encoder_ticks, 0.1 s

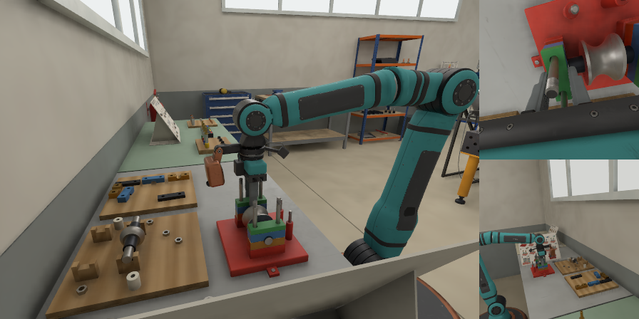R joints 4 -16 116 0 80 -4, 488 -27 950, 0 0 -100, 0 100 0, 27. Base. Camera 667 551 1282, -23 -91 -34, -97 25 -1
2089,1864,3367,2049,2959,2008,27,0,0,2048

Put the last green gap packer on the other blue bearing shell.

2089,1865,3368,2049,2958,2008,38,0,0,2048
